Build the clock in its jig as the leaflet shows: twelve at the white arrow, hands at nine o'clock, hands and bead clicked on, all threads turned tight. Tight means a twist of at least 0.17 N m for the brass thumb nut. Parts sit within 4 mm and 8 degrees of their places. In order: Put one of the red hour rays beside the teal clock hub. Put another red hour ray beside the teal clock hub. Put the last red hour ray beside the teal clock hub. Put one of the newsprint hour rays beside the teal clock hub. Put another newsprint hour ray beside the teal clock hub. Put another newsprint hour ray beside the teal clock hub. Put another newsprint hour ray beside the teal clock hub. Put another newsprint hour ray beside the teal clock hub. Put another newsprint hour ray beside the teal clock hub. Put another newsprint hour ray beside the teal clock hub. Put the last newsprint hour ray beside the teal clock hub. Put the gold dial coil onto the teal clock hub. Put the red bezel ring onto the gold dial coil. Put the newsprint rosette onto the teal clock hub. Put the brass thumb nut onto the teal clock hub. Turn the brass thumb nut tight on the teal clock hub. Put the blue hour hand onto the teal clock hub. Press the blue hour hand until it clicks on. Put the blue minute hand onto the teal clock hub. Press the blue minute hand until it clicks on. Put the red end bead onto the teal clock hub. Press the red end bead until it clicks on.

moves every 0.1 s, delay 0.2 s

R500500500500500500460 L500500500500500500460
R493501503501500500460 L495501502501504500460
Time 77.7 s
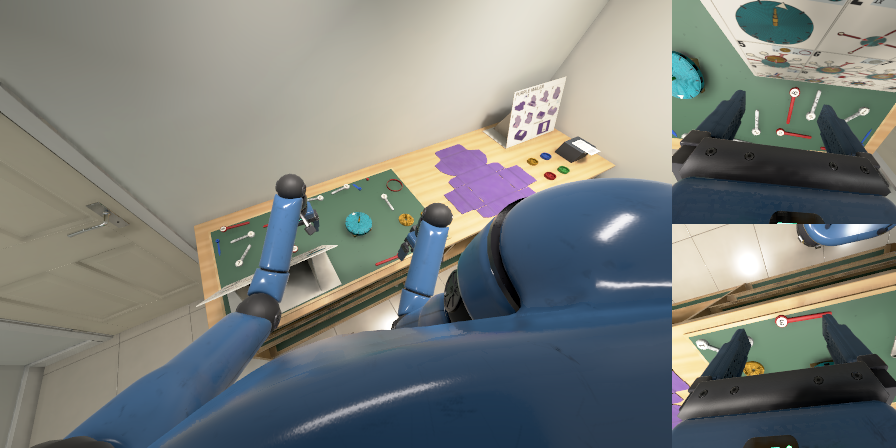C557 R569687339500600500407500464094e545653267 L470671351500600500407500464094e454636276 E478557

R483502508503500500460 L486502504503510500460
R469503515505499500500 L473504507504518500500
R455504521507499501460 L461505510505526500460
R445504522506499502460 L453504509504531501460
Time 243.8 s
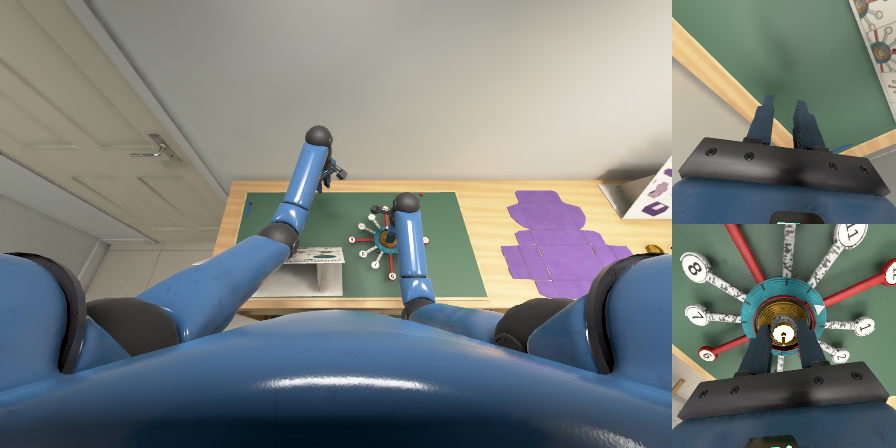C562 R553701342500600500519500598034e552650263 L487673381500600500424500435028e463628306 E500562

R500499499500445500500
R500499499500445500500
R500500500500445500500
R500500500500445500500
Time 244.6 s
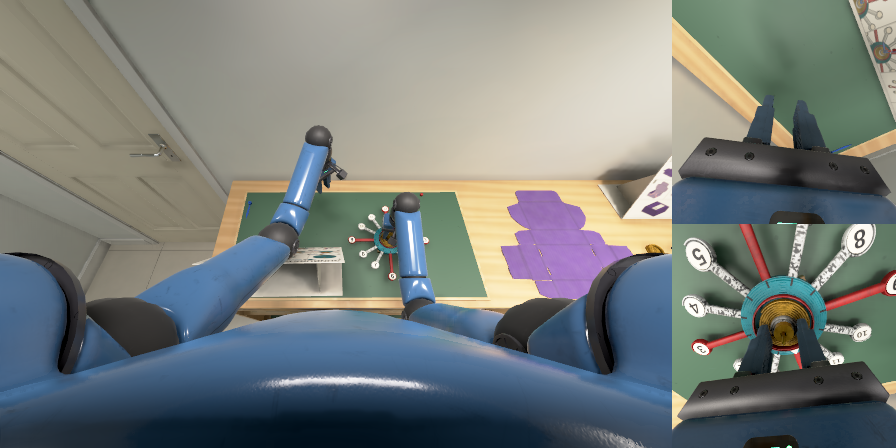C562 R553701343500600500400500508034e552650263 L487673381500600500424500435028e463628306 E500562

R500500500500445500500
R500500499500445500500
R500499499500445500500
R500500500500445500500
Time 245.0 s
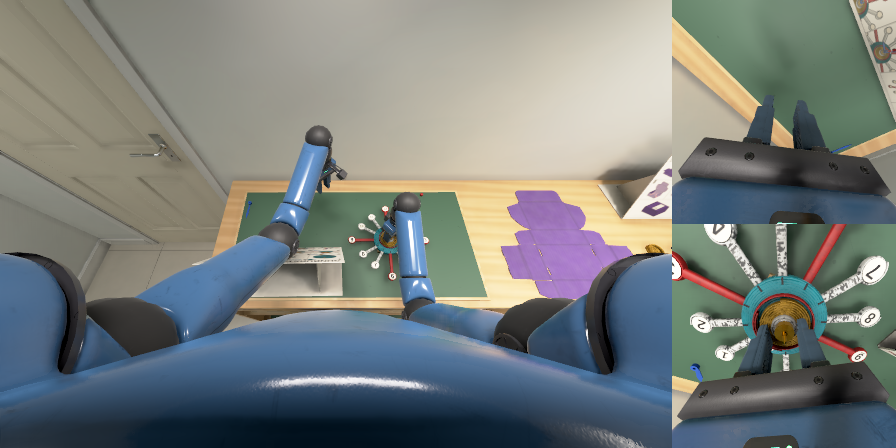C562 R553701343500600500427500432034e552650263 L487673381500600500424500435028e463628306 E500562

R500500500500445500500
R500500500500445500500
R500499500500444500500
R500499500500444500500
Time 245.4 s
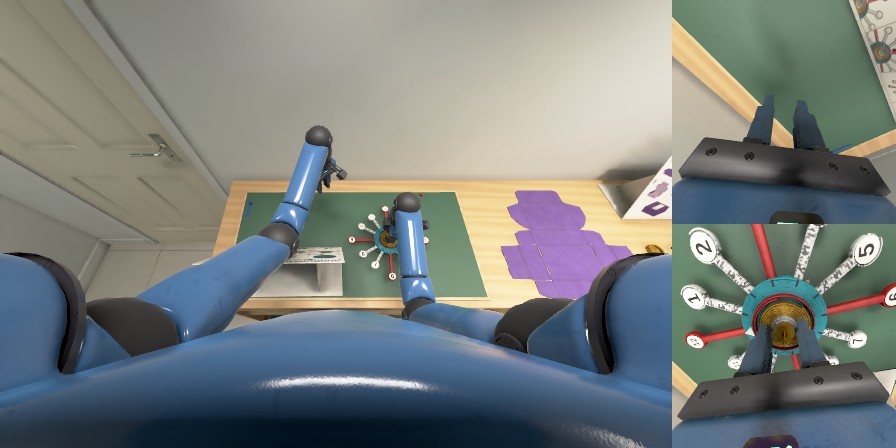C562 R553701342499600500502500400034e552650263 L487673381500600500424500435028e463628306 E500562

R500500500501445500500
R500500500501445500500
R500500499500449500500
R500500499500468500500
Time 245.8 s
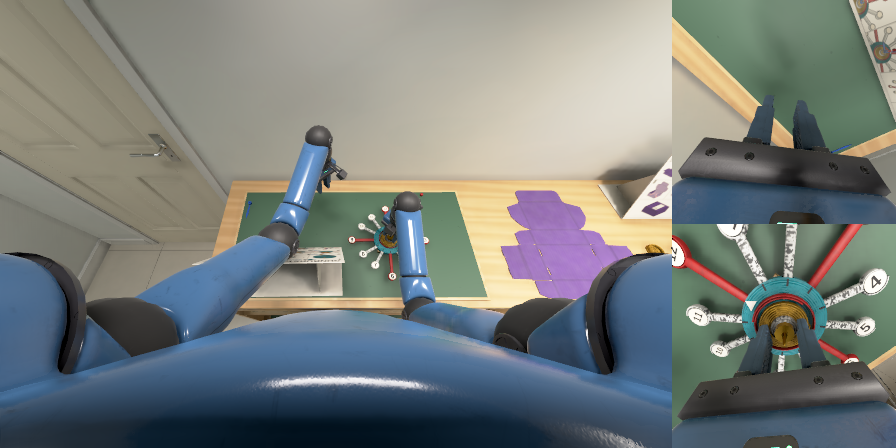C562 R553701343500600500576500435034e552650263 L487673381500600500424500435028e463628306 E500562

R500500500500489500500
hold
hold
R500499500500500500466
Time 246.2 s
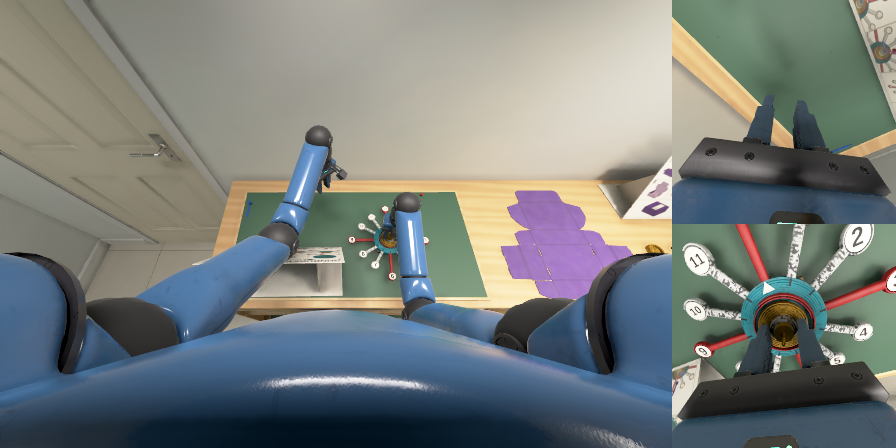C562 R553701342500600500598500479034e552650263 L487673381500600500424500435028e463628306 E500562

hold
hold
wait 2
R500500499
R500500499500504500500
